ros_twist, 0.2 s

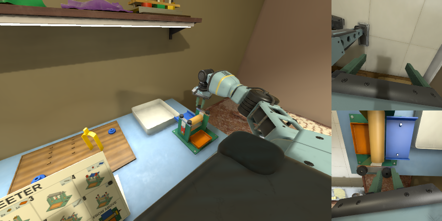R 496 -605 1022, 0 0 -100, 96 27 0, 25. L 13 323 417, -1 -1 -100, 2 100 -1, 110. Base. Camera 102 -49 1446, 67 -46 -59, -57 -82 0

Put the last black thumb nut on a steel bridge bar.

right_twist: {linear: {x: 0.000, y: 0.000, z: 0.000}, angular: {x: -0.02, y: 0.00, z: -0.01}}
right_gripper: {position: 0.017}
left_twist: {linear: {x: 0.000, y: 0.000, z: 0.000}, angular: {x: 0.00, y: 0.00, z: 0.00}}
left_gripper: {position: 0.110}
cmd_vel: {linear: {x: 0.000, y: 0.000}, angular: {z: 0.00}}
